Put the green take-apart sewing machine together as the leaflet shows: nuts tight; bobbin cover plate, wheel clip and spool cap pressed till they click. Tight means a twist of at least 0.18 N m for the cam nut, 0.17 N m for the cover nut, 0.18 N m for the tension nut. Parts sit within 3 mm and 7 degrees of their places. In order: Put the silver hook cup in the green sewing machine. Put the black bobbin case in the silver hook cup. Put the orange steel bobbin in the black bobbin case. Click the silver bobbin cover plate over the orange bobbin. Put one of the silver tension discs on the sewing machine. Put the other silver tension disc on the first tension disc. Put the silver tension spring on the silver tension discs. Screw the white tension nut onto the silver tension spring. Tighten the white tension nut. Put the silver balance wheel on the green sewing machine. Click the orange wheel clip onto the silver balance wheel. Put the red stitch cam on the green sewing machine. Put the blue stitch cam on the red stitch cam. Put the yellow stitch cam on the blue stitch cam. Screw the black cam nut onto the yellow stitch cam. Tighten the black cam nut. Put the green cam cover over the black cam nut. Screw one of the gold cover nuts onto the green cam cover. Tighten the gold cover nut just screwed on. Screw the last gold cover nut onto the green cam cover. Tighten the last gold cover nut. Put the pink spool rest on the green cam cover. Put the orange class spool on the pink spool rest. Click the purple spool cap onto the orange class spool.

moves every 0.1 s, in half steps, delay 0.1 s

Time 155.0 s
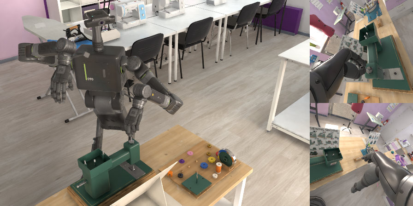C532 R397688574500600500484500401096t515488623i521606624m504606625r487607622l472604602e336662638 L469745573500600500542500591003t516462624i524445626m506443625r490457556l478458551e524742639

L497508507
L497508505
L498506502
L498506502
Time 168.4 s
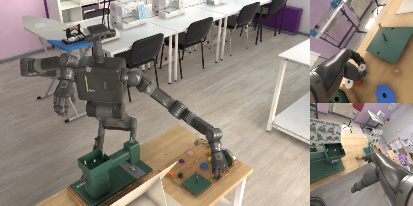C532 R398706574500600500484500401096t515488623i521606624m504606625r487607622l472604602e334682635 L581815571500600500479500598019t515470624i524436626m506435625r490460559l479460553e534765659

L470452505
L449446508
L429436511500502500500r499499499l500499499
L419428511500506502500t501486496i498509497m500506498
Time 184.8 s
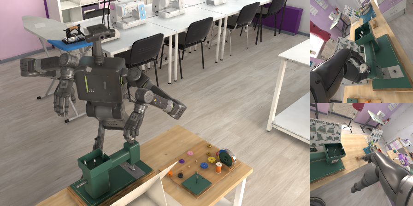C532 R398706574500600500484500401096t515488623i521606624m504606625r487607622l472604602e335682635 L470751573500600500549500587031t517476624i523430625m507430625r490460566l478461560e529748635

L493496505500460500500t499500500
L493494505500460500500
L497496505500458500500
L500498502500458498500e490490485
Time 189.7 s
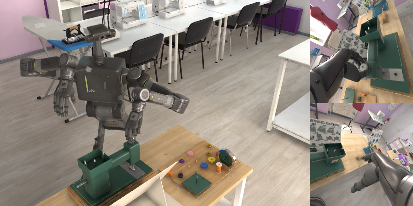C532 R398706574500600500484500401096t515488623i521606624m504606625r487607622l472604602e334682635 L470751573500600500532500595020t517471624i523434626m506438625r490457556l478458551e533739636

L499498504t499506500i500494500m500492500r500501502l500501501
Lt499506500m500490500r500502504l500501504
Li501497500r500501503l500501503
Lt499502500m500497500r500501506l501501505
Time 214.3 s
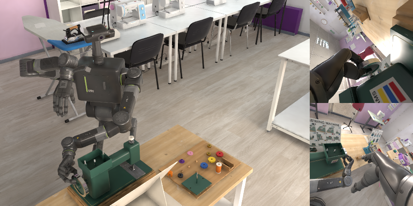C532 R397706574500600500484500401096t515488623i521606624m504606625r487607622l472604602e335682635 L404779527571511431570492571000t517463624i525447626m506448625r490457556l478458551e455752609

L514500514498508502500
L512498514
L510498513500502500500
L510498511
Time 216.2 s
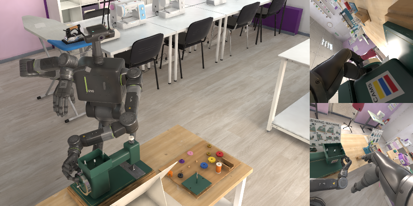C532 R397706574500600500484500401096t515488623i521606624m504606625r487607622l472604602e335682636 L407778530566511426575494566002t517463624i526445627m507447626r490457556l478458551e464752608

Lt500503500i500500499m500499499
Lt500504500i500499499m500499499
Lt499510501i501490500m500492499r500501502l500501501
Lt499517501i499489499m500488499r500503504l501503503
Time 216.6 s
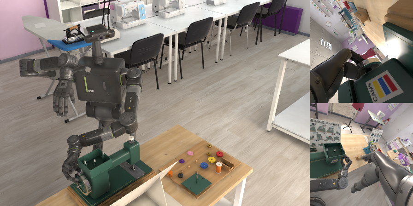C532 R397706574500600500484500401096t515488623i521606624m504606625r487607622l472604602e335682635 L407779530567512427574493567004t517461623i527442626m507443626r490457556l478458551e464752608

Lt498520502i498491499m499489499r500501505l501502506
Lt498522502i497498499m499495500r500501503l501501504
Lt498522502m499500500r500499504l500500502
Lt498523502i499502500m500502500l500500502
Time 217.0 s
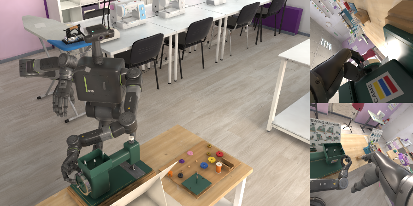C532 R396706574501600500484500401096t515488623i521606624m504606625r487607622l472604602e335682636 L406779530567512427574493567018t516466622i525433625m506432625r490459561l479460556e463752608

Lt498524502r500499503
Lt497525502r500500502
L515498504t497526502l500500502
L513498508t497528502r500501501
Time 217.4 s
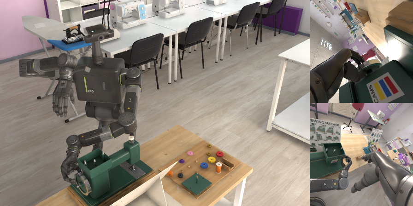C532 R396706574501600500484500401096t515488623i521606624m504606625r487607622l472604602e335682636 L405779530567512427574493567019t516468622i524434625m506434625r490458564l478460557e463752608

L510498511t497528502r500501501
L506496515t497529502
L505496517t498528502r500501501
L501496518l501501501
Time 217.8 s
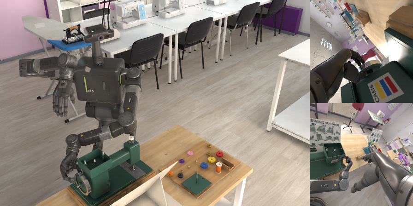C532 R397706574501600500484500401096t515488623i521606624m504606625r487607622l472604602e335682635 L404779532567512427574493567022t515471622i524434625m506434625r490459565l478460559e463752608

L496496525t498527502
L489494532
L490494526t500511501
L481496521t501485500
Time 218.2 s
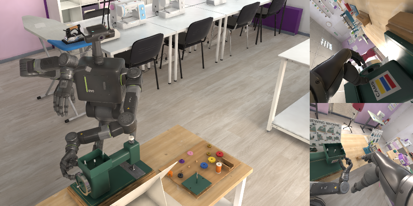C532 R397706574500600500484500401096t515488623i521606624m504606625r487607622l472604602e335682635 L403778536568512427574493567047t513496625i524434625m506434625r490460566l479461560e462753609

L482498517t502478500
L488498512t501481499
hold
hold
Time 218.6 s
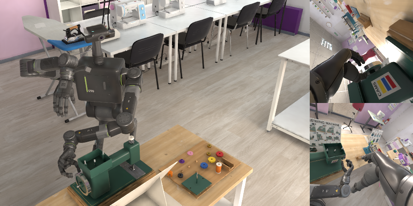C532 R397706574500600500484500401096t515488623i521606624m504606625r487607622l472604602e335682635 L400778539568512427574493567026t515475625i524434625m506434625r490460566l479461560e459754609

Lt500498500
hold
hold
hold
hold
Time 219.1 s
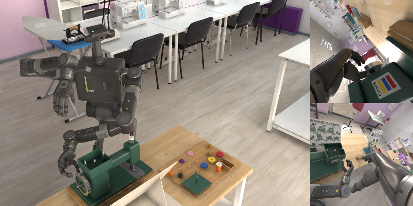C532 R397706574500600500484500401096t515488623i521606624m504606625r487607622l472604602e335682635 L400778539568512427574493567023t515472624i524434625m506434625r490460566l479461560e459754609

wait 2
Li500499500
Lt500506501i499492502m500505497
Lt499519502i497478502m499517483
Lt500532501i495471501m499520467
Lt501530499i496469497m500516458
Lt501523497i494480496m501506467
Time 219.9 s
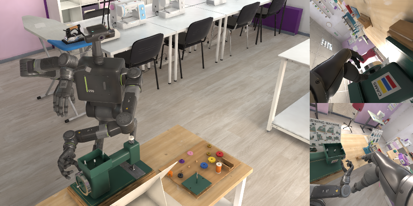C532 R397706574500600500484500401096t515488623i521606624m504606625r487607622l472604602e335682635 L400778539568512427574493567042t514489627i522414628m505450608r490460566l479461560e459754609

Lt500512497m501502486
Lm500501494
Lm500500497
L501492504t500493501i499504501
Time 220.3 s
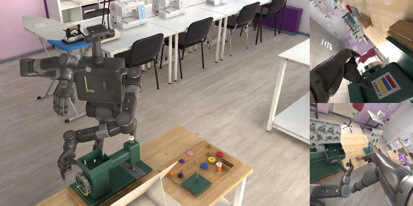C532 R397706574500600500484500401096t515488623i521606624m504606625r487607622l472604602e335682635 L400778539568512427574493567070t515512623i516395624m506457577r490460566l479461560e459754609

L503478508t500489501i499509501
L507462517t500488501i500512501
L515456532506502499500t500488500i500509499
L519456546514504500500t500488500e539476488
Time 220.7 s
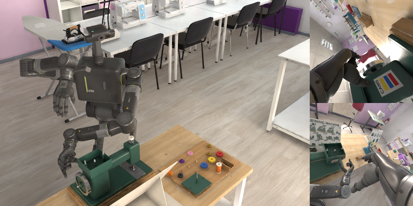C532 R397706574500600500484500401096t515488623i521606624m504606625r487607622l472604602e335682635 L400774540568512427574493567056t515502624i515405627m506457574r490460566l479461560e460752609

L524458551525506502500t500487500i500506499
L524462551533508503500t500487500i500510500
L524468551539510504500t500489500i500514500
L524470549539510506500t500491500i500512500
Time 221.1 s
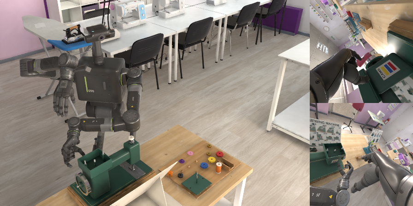C532 R397706574500600500484500401096t515488623i521606624m504606625r487607622l472604602e335682635 L404767549564524427577484562037t515487624i515415625m506457574r490460566l479461560e469748606

L524474549542508508500t500497500i500505500
L523478547540508508500t500503500i500500501
L523480545540510508500t500499500i500503500
L525480545540510508500t501492499i501510499m500500499r500500499l500500499
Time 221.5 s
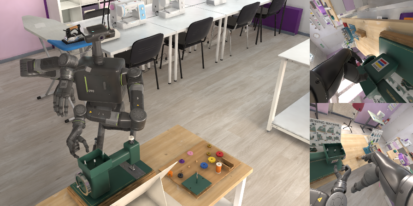C532 R397706574500600500484500401096t515488623i521606624m504606625r487607622l472604602e335682635 L409763559557546432582473551025t515481624i515424625m506457574r490460566l479461560e476746606

L527480544540510510500t500499500i500502500m501500500r499500500
L527482542538508510500t500499500i499500500m500500501r500500501l500499500
L527484542538508512500i499497500m500500501r500500501l500500501
L529486542538510512500e535498507
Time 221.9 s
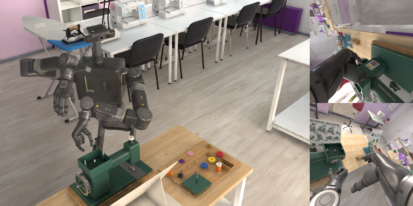C532 R397706574500600500484500401096t515488623i521606624m504606625r487607622l472604602e335682635 L413760568549566443587467536021t515478624i515428626m507457574r490460566l479461559e483745607

L533486543537510515500
L535486545535510517500
L540488547535512519500
L546490548534514521500
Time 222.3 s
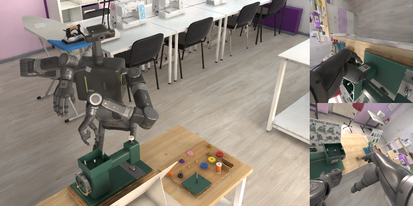C532 R397706574500600500484500401096t515488623i521606624m504606625r487607622l472604602e335682635 L419759577538583459592469521021t515478624i515428625m506457575r490460566l479461560e490745609

L554492550530514524500
L565496553526516524500
L575502551518520528500
L584510548510522529500
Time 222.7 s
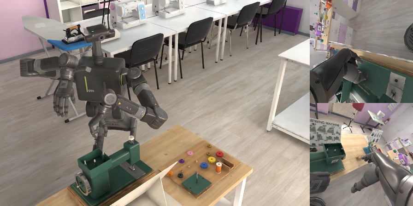C532 R397706574500600500484500401096t515488623i521606624m504606625r487607622l472604602e335682635 L429758587520594474598481506021t515478624i515428625m506457575r490460566l479461560e504750615

L591516539500526528500
L589520529492526526500
L586524519483528523500
L581528514478528517500
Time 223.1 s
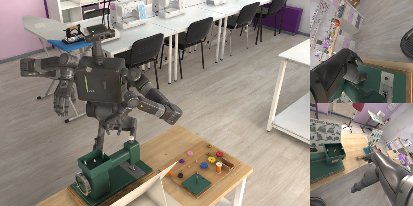C532 R398706574500600500484500401096t515488623i521606624m504606625r487607622l472604602e335682635 L446761595497596474599500488021t515478624i515428625m506457575r490460566l479461560e526755635

L576528507474528514500
L573530501473526510500e551486595
L570530495471526509500
L571534491471528507500
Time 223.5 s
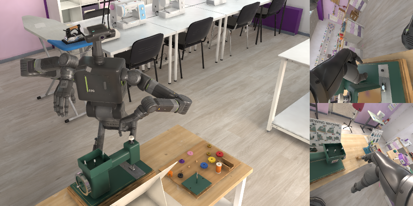C532 R398706574500600500484500401096t515488623i521606624m504606625r487607622l472604602e335682635 L461766596480590461595508469021t515478624i515428625m506457575r490460566l479461560e540752656

L573536489470528505500
L577540486472526504500
L584546481476522502500
L589550474482516499500
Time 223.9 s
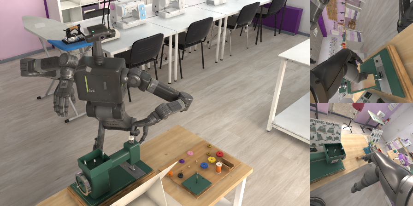C532 R397706574500600500484500401096t515488623i521606624m504606625r487607622l472604602e334682635 L476773593467579448587504451021t515478624i515428625m506457575r490460566l479461560e542756669

L594556467
L594558463498504498500
L593558461
L591558462
